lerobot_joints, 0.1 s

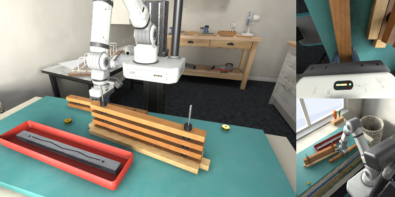R joints 4 40 122 0 18 -93, 495 -30 36, 0 0 -100, 100 -3 0, 30. Torso joints 546. Base. Camera 1041 370 429, -84 -30 -45, -34 94 1
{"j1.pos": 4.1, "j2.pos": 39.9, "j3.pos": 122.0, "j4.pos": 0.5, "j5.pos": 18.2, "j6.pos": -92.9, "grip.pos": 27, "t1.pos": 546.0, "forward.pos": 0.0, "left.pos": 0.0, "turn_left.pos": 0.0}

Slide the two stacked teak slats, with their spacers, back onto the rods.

{"j1.pos": 4.1, "j2.pos": 39.3, "j3.pos": 122.1, "j4.pos": 0.4, "j5.pos": 18.6, "j6.pos": -92.8, "grip.pos": 0, "t1.pos": 546.2, "forward.pos": 0.0, "left.pos": 0.0, "turn_left.pos": 0.0}
